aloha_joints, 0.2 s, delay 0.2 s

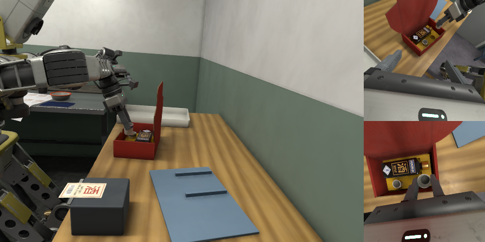R joints 105 31 -99 117 -104 84 94, 439 -85 115, 41 -5 -91, -11 -99 0, 31. L joints 32 65 -8 125 -75 75 -19, 391 191 202, 32 -72 -62, -91 -41 0, 110. Torso joints 318. Base. Camera 457 -990 411, 19 94 -29, 98 -17 7
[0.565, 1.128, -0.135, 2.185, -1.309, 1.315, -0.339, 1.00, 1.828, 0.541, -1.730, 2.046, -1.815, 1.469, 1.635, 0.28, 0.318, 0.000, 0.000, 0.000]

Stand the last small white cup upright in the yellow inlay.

[0.567, 1.128, -0.136, 2.185, -1.308, 1.316, -0.339, 1.00, 1.788, 0.434, -1.779, 1.998, -1.871, 1.416, 1.670, 0.19, 0.318, 0.000, 0.000, 0.000]
